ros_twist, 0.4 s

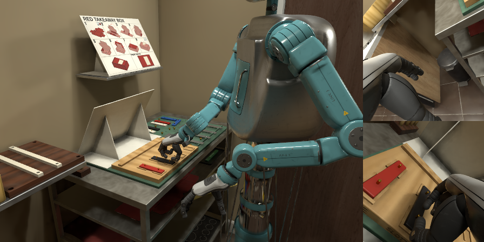R 389 -12 906, 7 -9 -99, 86 -50 10, 8, tips 17 30 106, 18 64 108, 6 44 73. L 270 330 904, 0 0 -100, -100 0 0, 96, tips 15 12 123, 21 -106 124, 4 -106 125. Base. Camera 347 1008 1432, -1 -95 -32, -100 1 0

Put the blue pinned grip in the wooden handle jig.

right_twist: {linear: {x: -0.008, y: -0.160, z: 0.084}, angular: {x: 0.01, y: -0.01, z: -0.37}}
right_gripper: {position: 0.009}
right_thumb: {thumb_x: 0.000, thumb_y: 0.000, thumb_z: 0.000}
right_index: {index_x: 0.000, index_y: 0.000, index_z: 0.000}
right_middle: {middle_x: 0.000, middle_y: 0.000, middle_z: 0.000}
left_twist: {linear: {x: 0.000, y: 0.000, z: 0.000}, angular: {x: 0.00, y: 0.00, z: 0.00}}
left_gripper: {position: 0.096}
left_thumb: {thumb_x: 0.000, thumb_y: 0.000, thumb_z: 0.000}
left_index: {index_x: 0.000, index_y: 0.000, index_z: 0.000}
left_middle: {middle_x: 0.000, middle_y: 0.000, middle_z: 0.000}
cmd_vel: {linear: {x: 0.000, y: 0.000}, angular: {z: 0.000}}
